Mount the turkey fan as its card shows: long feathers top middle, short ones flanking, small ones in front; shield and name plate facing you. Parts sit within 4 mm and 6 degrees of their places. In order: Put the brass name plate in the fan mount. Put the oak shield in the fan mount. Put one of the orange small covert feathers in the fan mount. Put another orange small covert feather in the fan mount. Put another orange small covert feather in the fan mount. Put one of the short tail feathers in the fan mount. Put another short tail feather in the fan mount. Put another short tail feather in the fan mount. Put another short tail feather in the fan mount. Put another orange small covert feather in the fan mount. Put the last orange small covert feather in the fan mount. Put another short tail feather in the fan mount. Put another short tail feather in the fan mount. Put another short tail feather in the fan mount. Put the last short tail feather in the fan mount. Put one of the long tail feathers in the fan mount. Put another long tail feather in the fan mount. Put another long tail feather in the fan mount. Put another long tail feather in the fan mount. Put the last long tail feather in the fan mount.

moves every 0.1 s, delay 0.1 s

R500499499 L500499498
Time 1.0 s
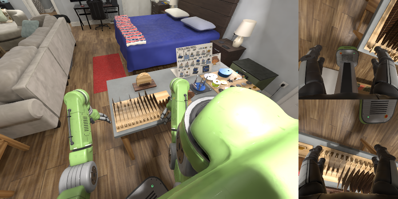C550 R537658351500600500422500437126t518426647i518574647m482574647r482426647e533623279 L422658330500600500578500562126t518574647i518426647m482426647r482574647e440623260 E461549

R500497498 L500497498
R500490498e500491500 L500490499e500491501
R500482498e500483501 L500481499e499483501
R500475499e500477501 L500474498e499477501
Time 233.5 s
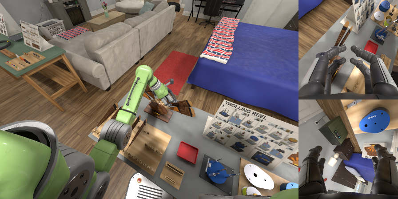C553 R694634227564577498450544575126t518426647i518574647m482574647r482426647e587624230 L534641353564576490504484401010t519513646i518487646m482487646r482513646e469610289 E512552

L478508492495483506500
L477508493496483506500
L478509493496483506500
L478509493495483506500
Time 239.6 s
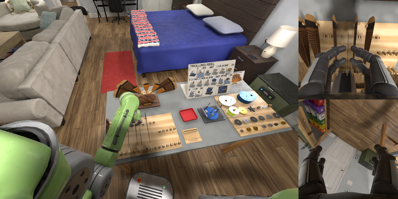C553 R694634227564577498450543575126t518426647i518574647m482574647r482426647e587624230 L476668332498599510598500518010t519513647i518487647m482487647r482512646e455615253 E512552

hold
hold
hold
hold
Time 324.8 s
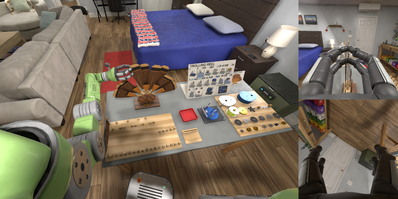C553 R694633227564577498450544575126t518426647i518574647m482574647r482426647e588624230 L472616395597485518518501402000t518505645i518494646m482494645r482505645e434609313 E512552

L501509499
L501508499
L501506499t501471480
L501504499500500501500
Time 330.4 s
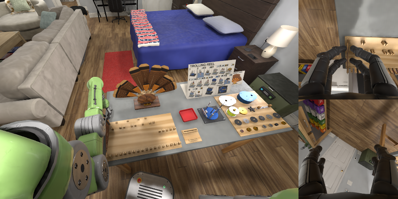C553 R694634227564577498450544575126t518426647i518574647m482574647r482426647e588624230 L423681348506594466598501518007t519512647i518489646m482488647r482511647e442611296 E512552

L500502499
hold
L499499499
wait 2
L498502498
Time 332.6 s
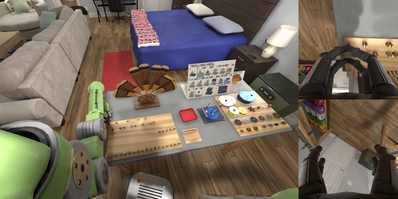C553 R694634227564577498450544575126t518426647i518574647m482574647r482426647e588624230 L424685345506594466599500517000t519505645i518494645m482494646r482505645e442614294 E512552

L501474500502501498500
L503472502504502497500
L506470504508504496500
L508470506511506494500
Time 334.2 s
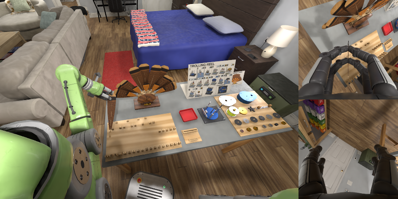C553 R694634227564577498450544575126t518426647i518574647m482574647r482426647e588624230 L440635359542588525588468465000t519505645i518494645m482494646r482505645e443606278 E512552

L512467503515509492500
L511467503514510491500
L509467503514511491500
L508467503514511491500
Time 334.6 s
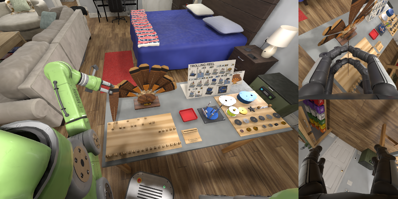C553 R694634227564577498450544575126t518426647i518574647m482574647r482426647e587624230 L446620362555575536578468446000t519505645i518494645m482494646r482505645e442606277 E512552

L506468502513511491500
L505468501513512491500t500470479i500543464
L505468500513513491500
L504468500512513491500
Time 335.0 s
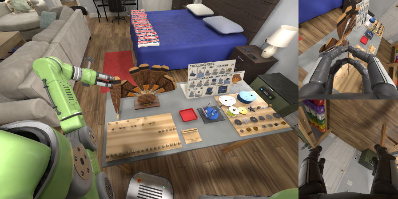C553 R694634227564577498450544575126t518426647i518574647m482574647r482426647e588624230 L449606363570560538563472428000t519505645i518494645m482494646r482505645e439604279 E512552

L504467501512512491500
L504468501512512491500
L505469502512512491500
L505469503512512491500
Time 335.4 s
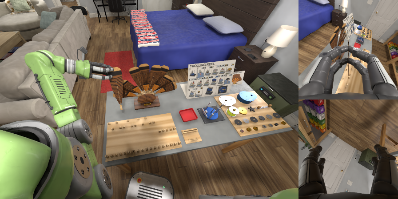C553 R694634227564577498450544575126t518426647i518574647m482574647r482426647e588624230 L452592363584544533545479413000t519505645i518494645m482494646r482505645e436599283 E512552

L505469503513512491500
L505471503512511491500
L505475503510509492500
L504480502509507493500
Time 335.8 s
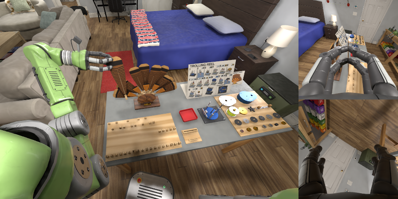C553 R694634227564577498450544575126t518426647i518574647m482574647r482426647e588624230 L455579365593528524527491404000t519505645i518494645m482494646r482505645e432595289 E512552

L503484501507506495500
L502487501505504496500
L502489501504503496500
L501493500503502497500
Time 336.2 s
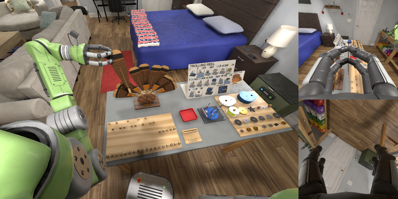C553 R694633227564577498450544575126t518426647i518574647m482574647r482426647e588624230 L456572366596519519519498402000t519505645i518494645m482494646r482505645e431592293 E512552

Le494519512
hold
hold
L494496507501500499500
L487493516502500498500
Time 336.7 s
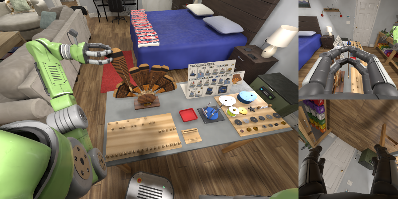C553 R694633227564577498450544575126t518426647i518574647m482574647r482426647e588624230 L457571366597517518518500402000t519505645i518494645m482494646r482505645e430592294 E512552

L481492525503499497500
L477492532503498496500
L477495534503498495500
L479500533503498495500
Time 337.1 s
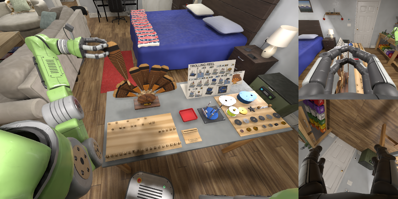C553 R694634227564577498450544575126t518426647i518574647m482574647r482426647e588624230 L450568376598512518518503402000t519505645i518494645m482494646r482505645e425587302 E512552

L486510530503498495500
L493519526502498495500
L501531520501499495500
L506540514500500496500
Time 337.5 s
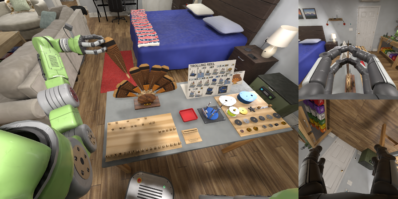C553 R694633227564577498450544575126t518426647i518574647m482574647r482426647e588624230 L444571390598504520519504402000t519505645i518494645m482494646r482505645e420583311 E512552

L510546509500500496500
L511547506500500495500
L511544503500500496500
L510537502500500497500
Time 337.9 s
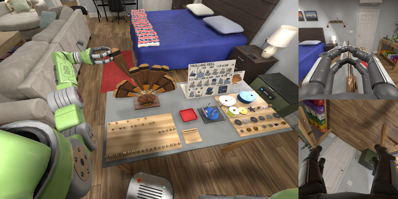C553 R694633227564577498450544575126t518426647i518574647m482574647r482426647e588624230 L447590395598497519519503402000t519505645i518494645m482494646r482505645e421590314 E512552

L508530500500500498500
L507526499
L507522498500500499500
L506518497t500471480i499543463m499543463r499458465
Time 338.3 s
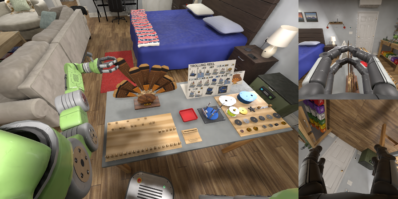C553 R694633227564577498450544575126t518426647i518574647m482574647r482426647e588624230 L451604396598494518519503402000t519505645i518494645m482494646r482505645e423596315 E512552

L505514497
L504511498
L503509499
L503508499
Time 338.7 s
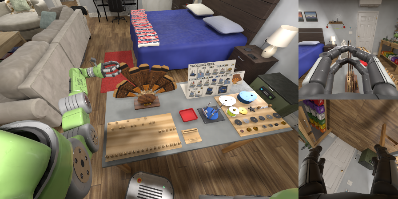C553 R694633227564577498450544575126t518426647i518574647m482574647r482426647e588624230 L454611395598493518518502402000t519505645i518494645m482495646r482505645e424600315 E512552

L503506499
L503505500
hold
L500500499
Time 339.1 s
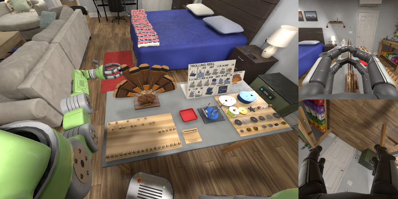C553 R694633227564577498450544575126t518426647i518574647m482574647r482426647e588624230 L455614396598493518519502402000t519505645i518494645m482495646r482505645e425601316 E512552

hold
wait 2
L500501498
L501502498500500499500
L502503498
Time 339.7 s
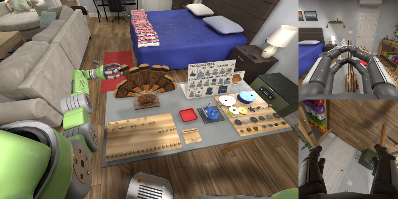C553 R694633227564577498450544575126t518426647i518574647m482574647r482426647e588624230 L455614396598493518519503402000t519505645i518494645m482495646r482505645e425601316 E512552

L502503499
L503505499
L503506499
L502505499
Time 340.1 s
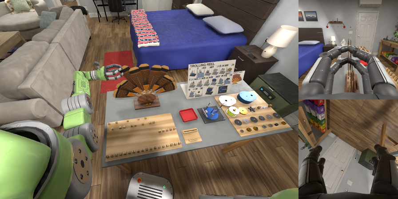C553 R694633227564577498450544575126t518426647i518574647m482574647r482426647e588624230 L456616396598492518519502402000t519505645i518494645m482495646r482505645e425602316 E512552

hold
hold
hold
L502503499
L503507499
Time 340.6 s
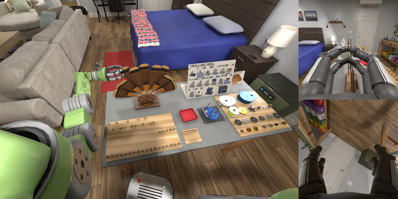C553 R694633227564577498450544575126t518426647i518574647m482574647r482426647e588624230 L457618396598492518519502402000t519505645i518494645m482495646r482505645e426602316 E512552

L504509499
L504509499
L503507499
L502505499
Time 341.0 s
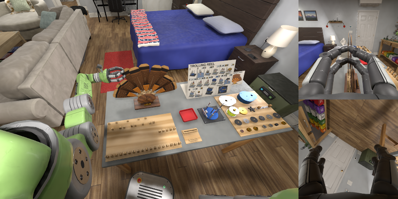C553 R694633227564577498450544575126t518426647i518574647m482574647r482426647e588624230 L458621396598492518519502402000t519505645i518494645m482495646r482505645e426603317 E512552

L502503499
hold
hold
hold
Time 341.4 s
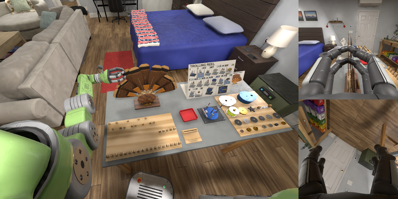C553 R694633227564576498450544575126t518426647i518574647m482574647r482426647e588624230 L459622396598492518519503402000t519505645i518494645m482495646r482505645e427603318 E512552

L501500499t500478486i499536474m499536474r499466476
L500499499t500492496i500514493m500514493r500487494
Lt500501500i500500501m500500501r500500501
L498500498t500501500i500499500m500499500r500501500
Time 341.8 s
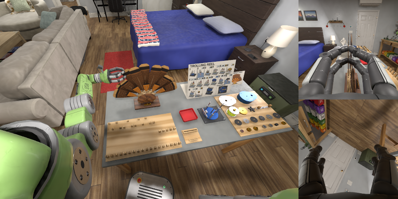C553 R694633227564577498450544575126t518426647i518574647m482574647r482426647e588624230 L459622396598492518519502402000t519505645i518494646m482494646r482506646e426603317 E512552

L492502496t500501500i500499500m500499500r500501500
L485505495t500501499i500498499m500498499r500501499
L477506495t500503499i500497499m500497499r500503499
L472505493i500497499m500497499
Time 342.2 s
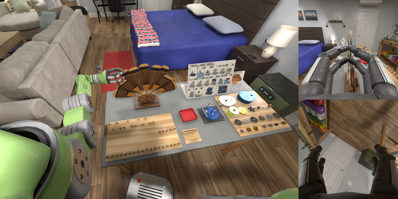C553 R694634227564577498450544575126t518426647i518574647m482574647r482426647e587624230 L455623395598492518519502402001t519508646i518491646m482492647r482509646e424602318 E512552

L477501487t500502500i500498500m500497500r500503500e491517490
L486497480t500502501i500498501m500497501e502534476
L493495471t500502502r500502501
L495491460r500502501
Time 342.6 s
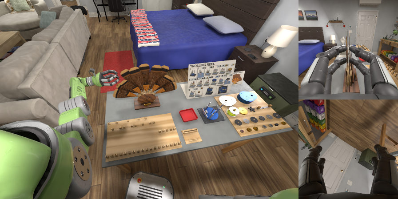C553 R694634227564577498450544575126t518426647i518574647m482574647r482426647e588625229 L446625390598492519519502402007t519511645i518488646m482488646r482511646e421608313 E512552

L498491450t500502501i500499500m500499500
L499489446e514537456
L500490452t500505500i500496500m500496500r500504500
L500493469t500510500i500490500m500490500r500510500
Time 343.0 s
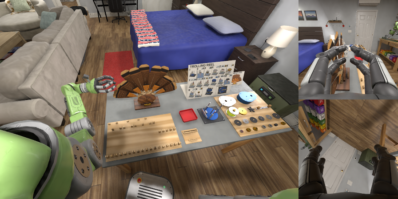C553 R694634227564576498450544575126t518426647i518574647m482574647r482426647e587625230 L445622372598493520520502402010t519513647i518487646m482487646r482513647e426624296 E512552

L500496483
L500498489
L499498490e502496495
Re500501500 L499498490
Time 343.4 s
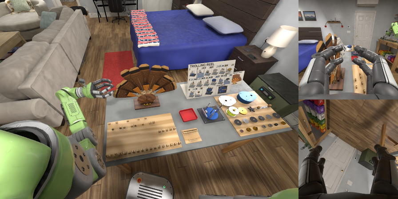C553 R694634227564577498450544575126t518426647i518574647m482574647r482426647e588625230 L445619363598493519519502402029t519523647i518478646m482478647r482522647e428628288 E512552

L500497488
L500498487
L500495488
Re500500500 L501498489
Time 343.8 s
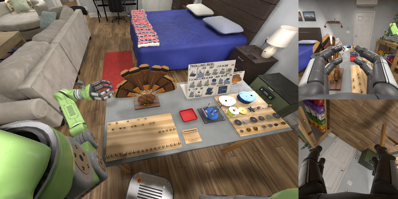C553 R694634227564576498450544575126t518426647i518574647m482574647r482426647e588625230 L445619358598493519519502402030t519523647i518477646m482477647r482523647e429630285 E512552

L500499493
hold
L499498499501502500500
L499501498
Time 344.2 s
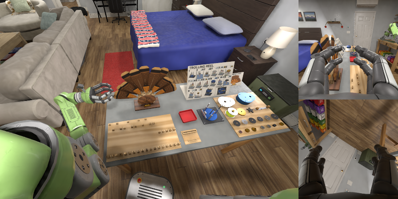C553 R694638227564576498450544575126t518426647i518574647m482574647r482426647e587627230 L445622356598493520520502402030t519523647i518477646m482477647r482523647e431630283 E512552

Re505509500 Le493415510
Le494433508
hold
hold
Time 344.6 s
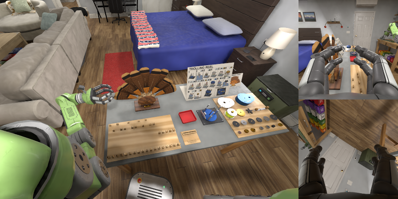C553 R694639227565576498450544575126t518426647i518574647m482574647r482426647e588631230 L444625357598492519519503402030t519523647i518477646m482477647r482523647e429618285 E512552

hold
hold
hold
hold
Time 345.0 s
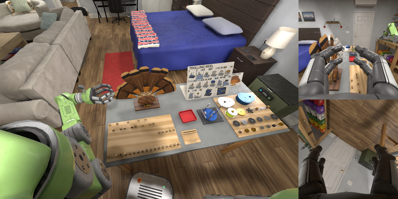C553 R694639227564577498450544575126t518426647i518574647m482574647r482426647e588631230 L445623356598493518519503402030t519523647i518477646m482477647r482523647e429610285 E512552

L499500500
L499499500
L499499499
hold
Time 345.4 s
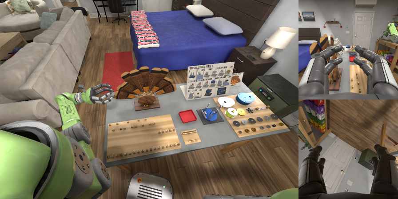C553 R694639227564577498450544575126t518426647i518574647m482574647r482426647e588631230 L445623356598492518518503402030t519523647i518477646m482477647r482523647e429610285 E512552

hold
L500496505
Re500499500 L502493512e499507507
L505490520
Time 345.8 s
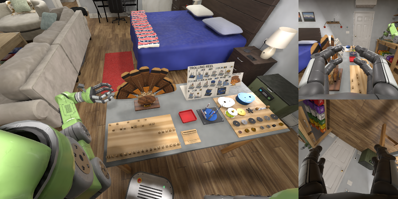C553 R694639227564577498450544575126t518426647i518574647m482574647r482426647e588631230 L445622358598492518518503402030t519523647i518477646m482477647r482523647e429610286 E512552

L507487527
L509483535
L510482539
L510482538
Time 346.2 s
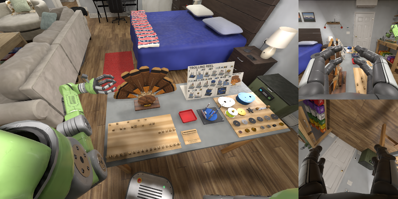C553 R694638227564577498450544575126t518426647i518574647m482574647r482426647e588630230 L449616371598492517517503402030t519523647i518477646m482477647r482523647e428609293 E512552

L510485534
L509489528
L508493523
L507497518
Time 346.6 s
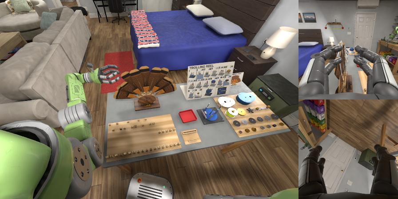C553 R694638227564577498450544575126t518426647i518574647m482574647r482426647e588630230 L453610384598492517517503402030t519523647i518477646m482477647r482523647e426604305 E512552

L506502513
L506506507
L505508502
L503507499
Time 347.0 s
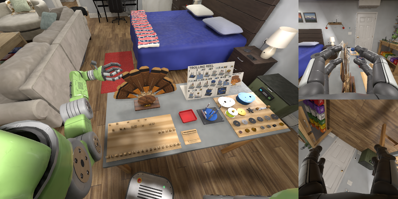C553 R694638227564577498450544575126t518426647i518574647m482574647r482426647e588630230 L456611390598492518518503402030t519523647i518477646m482477647r482523647e427602310 E512552

L502505498
L501504498
L501503499
L501503500
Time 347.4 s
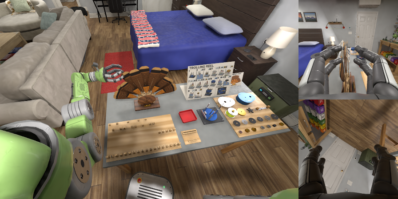C553 R694638227564577498450544575126t518426647i518574647m482574647r482426647e588630230 L457614390598492518518503402030t519523647i518477646m482477647r482523647e427603310 E512552

L501502499
L501502499
hold
hold
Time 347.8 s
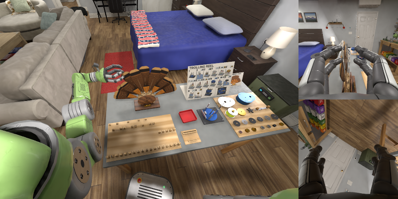C553 R694638227564577498450544575126t518426647i518574647m482574647r482426647e588630230 L457615390598492518519503402030t519523647i518477646m482477646r482523647e428604310 E512552

hold
L499498498
L497495498
L495491498
L494488497
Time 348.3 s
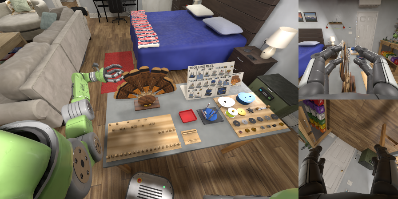C553 R694638227564577498450544575126t518426647i518574647m482574647r482426647e588630230 L457614390598492518519503402030t519523647i518477646m482477646r482523647e427603310 E512552

L492489492
L491492487
L491498482
L492502478
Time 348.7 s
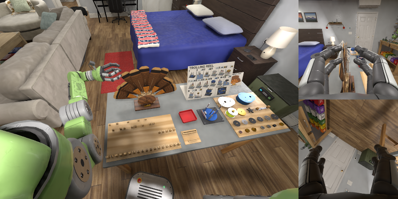C553 R694638227564577498450544575126t518426647i518574647m482574647r482426647e588630230 L454610387598493519519503402030t519523647i518477646m482477646r482523647e426603307 E512552

L491508471
L490512466
L489515461
L489517458
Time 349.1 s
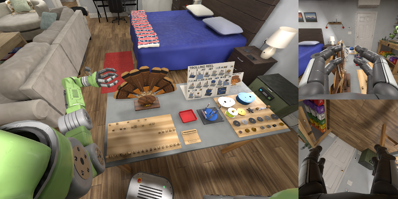C553 R694638227564577498450544575126t518426647i518574647m482574647r482426647e588630230 L450613376598493519519503402030t519523647i518477646m482477646r482523647e427608298 E512552

L490517461
L492515467
L494511477
L495508486e499497495
